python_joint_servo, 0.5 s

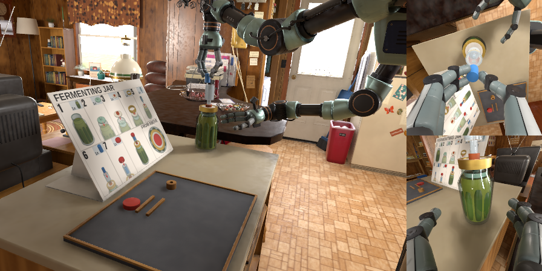R joints 11 -3 69 78 -54 -3, 595 -25 106, 54 81 -23, 83 -56 0, 115, tips 0 -67 145, 12 65 147, -12 65 147. L joints 62 -18 51 -9 -114 12, 651 70 303, 0 0 -100, -100 0 0, 12, tips 0 15 145, 12 -14 146, -12 -15 147. Torso joints 885. Base. Camera 6 908 399, 58 -75 -31, -78 -63 6
right.servo_j([0.190, -0.051, 1.208, 1.354, -0.944, -0.044])
right.gripper.move(0.115)
right.move_thumb(0.000, -0.067, 0.145)
right.move_index(0.012, 0.065, 0.147)
right.move_middle(-0.012, 0.065, 0.147)
left.servo_j([1.083, -0.315, 0.891, -0.161, -1.983, 0.212])
left.gripper.move(0.012)
left.move_thumb(0.000, 0.015, 0.145)
left.move_index(0.012, -0.014, 0.146)
left.move_middle(-0.012, -0.015, 0.147)
torso.move(0.885)
base.move(0.000, 0.000, 0.000)

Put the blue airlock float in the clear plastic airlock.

right.move_thumb(0.000, -0.068, 0.145)
right.move_index(0.012, 0.066, 0.147)
right.move_middle(-0.012, 0.066, 0.147)
left.servo_j([1.048, -0.350, 0.885, -0.197, -1.923, 0.230])
left.gripper.move(0.000)
left.move_thumb(0.000, 0.009, 0.143)
left.move_index(0.012, -0.009, 0.145)
left.move_middle(-0.012, -0.010, 0.145)
